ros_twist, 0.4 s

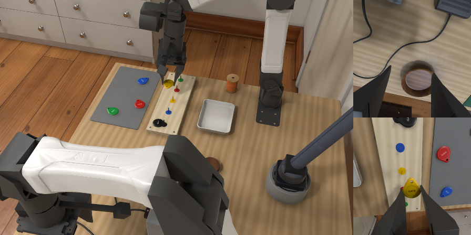R 367 -232 73, 9 0 -100, 98 18 9, 31. L 397 292 114, 2 -2 -100, -7 100 -3, 75. Camera 155 527 767, 16 -66 -73, -97 -25 1

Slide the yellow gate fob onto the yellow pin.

right_twist: {linear: {x: -0.034, y: 0.002, z: -0.025}, angular: {x: -0.01, y: 0.03, z: 0.11}}
right_gripper: {position: 0.029}
left_twist: {linear: {x: 0.000, y: 0.000, z: 0.000}, angular: {x: 0.00, y: 0.00, z: 0.00}}
left_gripper: {position: 0.075}
